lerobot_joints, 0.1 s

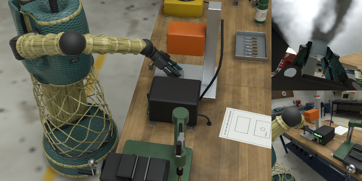R joints 119 -9 67 106 -124 -46 95, 589 424 65, 52 52 -68, -71 71 0, 40. Torso joints 557. Camera 1896 -610 1476, -63 37 -68, 55 84 -5
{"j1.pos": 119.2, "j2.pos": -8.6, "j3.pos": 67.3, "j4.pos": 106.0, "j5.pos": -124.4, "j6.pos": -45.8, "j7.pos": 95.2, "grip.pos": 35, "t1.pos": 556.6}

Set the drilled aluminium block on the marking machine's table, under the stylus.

{"j1.pos": 119.4, "j2.pos": -8.6, "j3.pos": 67.1, "j4.pos": 106.6, "j5.pos": -124.6, "j6.pos": -46.2, "j7.pos": 95.5, "grip.pos": 57, "t1.pos": 556.4}
